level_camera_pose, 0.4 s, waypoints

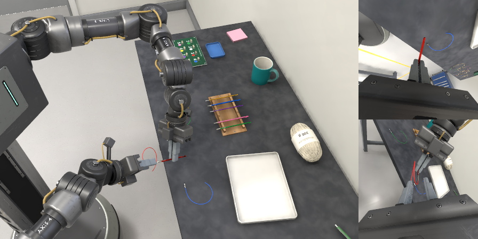R -121 918 557, 64 57 52, 69 -72 -5, 28. L -47 979 621, -9 86 -50, 75 -28 -61, 3. Camera 1081, -2 78 62, 100 3 0
R470729389564557552569428495028 L488745405491586450575472439003

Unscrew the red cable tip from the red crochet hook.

R473732392564557552572433484028 L488745405491586450575472439000
